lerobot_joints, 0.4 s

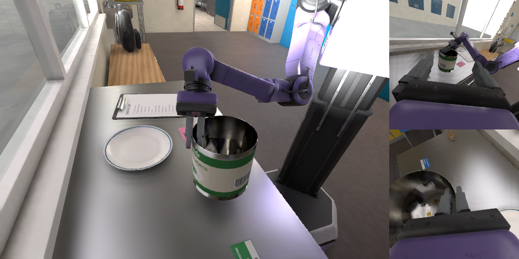R joints 34 -11 -134 97 -24 116 -104, 606 -384 941, 69 33 -65, 44 -90 1, 14. L joints 116 41 43 93 55 -62 77, 541 47 1115, 2 -100 -7, -100 -2 5, 94. Torso joints 785. Camera 932 -225 1257, -72 -35 -60, -47 88 5
{"right_j1.pos": 34.4, "right_j2.pos": -10.6, "right_j3.pos": -133.9, "right_j4.pos": 96.5, "right_j5.pos": -24.1, "right_j6.pos": 116.3, "right_j7.pos": -104.4, "right_grip.pos": 15, "left_j1.pos": 115.7, "left_j2.pos": 41.1, "left_j3.pos": 43.3, "left_j4.pos": 93.4, "left_j5.pos": 54.8, "left_j6.pos": -62.3, "left_j7.pos": 76.6, "left_grip.pos": 100, "t1.pos": 785.2}

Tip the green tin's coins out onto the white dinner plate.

{"right_j1.pos": 35.7, "right_j2.pos": -0.3, "right_j3.pos": -133.2, "right_j4.pos": 98.7, "right_j5.pos": -28.2, "right_j6.pos": 118.3, "right_j7.pos": -104.3, "right_grip.pos": 0, "left_j1.pos": 115.8, "left_j2.pos": 41.2, "left_j3.pos": 43.2, "left_j4.pos": 93.5, "left_j5.pos": 54.8, "left_j6.pos": -62.3, "left_j7.pos": 76.5, "left_grip.pos": 100, "t1.pos": 785.3}
